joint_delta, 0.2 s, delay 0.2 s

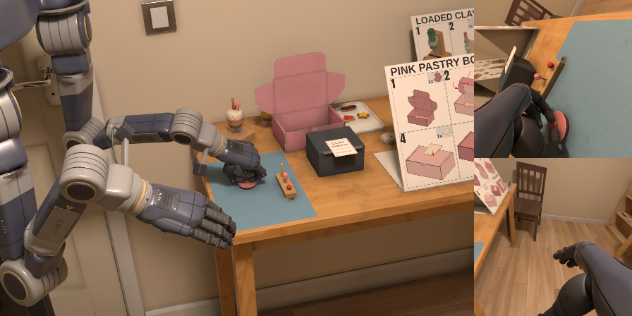R joints 46 12 -20 130 38 -100 11, 409 -220 203, 12 43 -89, 99 -12 8, 96, tips 15 -12 123, 21 106 124, 4 106 125, -13 107 122, -28 104 102. L joints -81 -7 65 103 -23 -66 16, 460 221 8, 6 33 -94, -100 -2 -7, 1, tips 17 -34 106, 18 -57 108, 6 -44 66, -10 -41 59, -21 -41 53. Torso joints 604. Base. Camera 585 -1047 828, -10 86 -51, 99 7 -7

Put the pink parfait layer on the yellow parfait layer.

L502509506509500491484499t501497499i501504499m500499498r500499499l500500499 B500500500
